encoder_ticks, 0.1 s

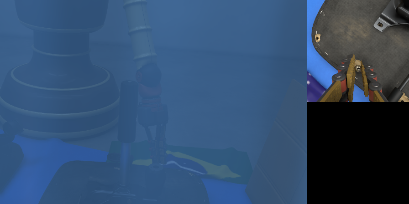R joints 7 106 15 33 -1 8 1, 719 -85 122, 31 -4 -95, -13 -99 0, 11. Torso joints 22. Camera 1585 -1001 803, -66 66 -36, 69 72 8
2128,3255,2213,2425,2040,2137,2057,11,22

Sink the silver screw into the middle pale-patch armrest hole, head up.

2129,3269,2209,2416,2041,2137,2056,0,22
